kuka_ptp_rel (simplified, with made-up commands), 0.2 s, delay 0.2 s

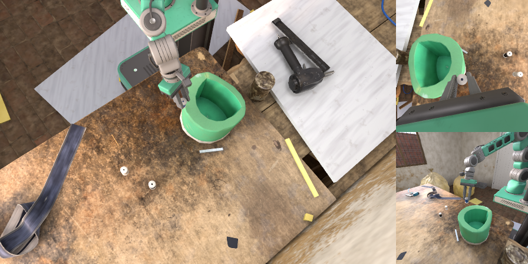R joints -55 11 11 98 -21 46 145, 278 472 251, -9 31 -95, 96 28 1, 27. Torso joints 536. Camera 605 836 1323, -26 -21 -94, -79 61 8

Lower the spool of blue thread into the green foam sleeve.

PTP_REL {A1 -6.01, A2 0.49, A3 0.30, A4 -0.39, A5 2.58, A6 -0.16, A7 2.45}
GRIP(20.9)
